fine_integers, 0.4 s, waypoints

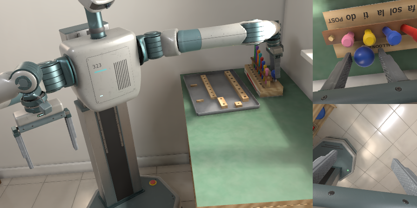R 412 -343 288, 0 0 -100, 0 -100 0, 128. L 224 899 101, 7 10 -99, -85 53 0, 62. Base. Camera 1252 -414 833, -78 42 -48, 52 84 -12
41246,-34302,28821,31396,-10,-26,12800,22445,89936,10054,-14697,26549,816,6179,0,0,0

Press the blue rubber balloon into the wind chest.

41279,-34310,28786,31405,-11,-30,12800,21642,88576,17687,-14688,26586,822,6180,-13,10,-5
